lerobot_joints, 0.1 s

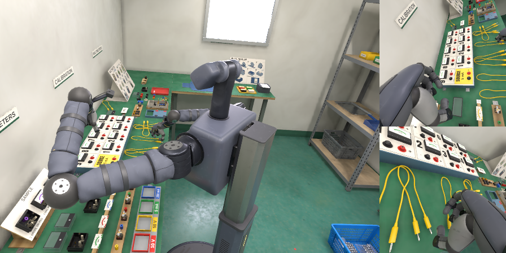R joints 50 52 -65 107 35 -66 56, 557 -225 71, 0 1 -100, 100 2 0, 13, tips 17 27 107, 18 67 108, 6 43 75, -10 40 67, -21 39 60. L joints 80 68 -49 116 93 -82 30, 474 243 372, -8 -19 -98, -93 38 0, 12, tips 17 -28 107, 18 -66 108, 6 -44 75, -10 -40 66, -22 -39 60. Torso joints 715. Base. Camera -320 741 902, 48 -73 -49, -80 -59 9
{"right_j1.pos": 49.5, "right_j2.pos": 51.5, "right_j3.pos": -65.1, "right_j4.pos": 107.4, "right_j5.pos": 35.0, "right_j6.pos": -66.0, "right_j7.pos": 56.2, "right_grip.pos": 14, "right_thumb_x.pos": 17.1, "right_thumb_y.pos": 26.9, "right_thumb_z.pos": 106.6, "right_index_x.pos": 17.6, "right_index_y.pos": 67.1, "right_index_z.pos": 108.0, "right_middle_x.pos": 6.2, "right_middle_y.pos": 43.5, "right_middle_z.pos": 74.5, "right_ring_x.pos": -9.9, "right_ring_y.pos": 40.0, "right_ring_z.pos": 66.7, "right_little_x.pos": -21.5, "right_little_y.pos": 39.1, "right_little_z.pos": 60.0, "left_j1.pos": 79.6, "left_j2.pos": 67.7, "left_j3.pos": -49.1, "left_j4.pos": 115.8, "left_j5.pos": 93.3, "left_j6.pos": -81.8, "left_j7.pos": 29.9, "left_grip.pos": 12, "left_thumb_x.pos": 17.4, "left_thumb_y.pos": -28.1, "left_thumb_z.pos": 106.8, "left_index_x.pos": 17.8, "left_index_y.pos": -65.6, "left_index_z.pos": 107.7, "left_middle_x.pos": 6.2, "left_middle_y.pos": -43.9, "left_middle_z.pos": 74.6, "left_ring_x.pos": -10.0, "left_ring_y.pos": -40.4, "left_ring_z.pos": 66.2, "left_little_x.pos": -21.7, "left_little_y.pos": -39.4, "left_little_z.pos": 60.0, "t1.pos": 715.2, "forward.pos": 0.0, "left.pos": 0.0, "turn_left.pos": 0.0}

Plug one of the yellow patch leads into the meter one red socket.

{"right_j1.pos": 48.9, "right_j2.pos": 50.3, "right_j3.pos": -65.6, "right_j4.pos": 105.9, "right_j5.pos": 33.2, "right_j6.pos": -66.0, "right_j7.pos": 56.9, "right_grip.pos": 14, "right_thumb_x.pos": 17.2, "right_thumb_y.pos": 26.7, "right_thumb_z.pos": 106.6, "right_index_x.pos": 17.6, "right_index_y.pos": 67.2, "right_index_z.pos": 108.0, "right_middle_x.pos": 6.1, "right_middle_y.pos": 43.5, "right_middle_z.pos": 74.6, "right_ring_x.pos": -9.9, "right_ring_y.pos": 40.1, "right_ring_z.pos": 66.7, "right_little_x.pos": -21.3, "right_little_y.pos": 39.1, "right_little_z.pos": 60.1, "left_j1.pos": 79.6, "left_j2.pos": 67.7, "left_j3.pos": -49.1, "left_j4.pos": 115.9, "left_j5.pos": 93.3, "left_j6.pos": -81.8, "left_j7.pos": 29.9, "left_grip.pos": 12, "left_thumb_x.pos": 17.3, "left_thumb_y.pos": -27.9, "left_thumb_z.pos": 106.8, "left_index_x.pos": 17.8, "left_index_y.pos": -65.5, "left_index_z.pos": 107.8, "left_middle_x.pos": 6.2, "left_middle_y.pos": -43.9, "left_middle_z.pos": 74.7, "left_ring_x.pos": -10.1, "left_ring_y.pos": -40.5, "left_ring_z.pos": 66.6, "left_little_x.pos": -21.5, "left_little_y.pos": -39.4, "left_little_z.pos": 60.1, "t1.pos": 715.3, "forward.pos": 0.0, "left.pos": 0.0, "turn_left.pos": 0.0}
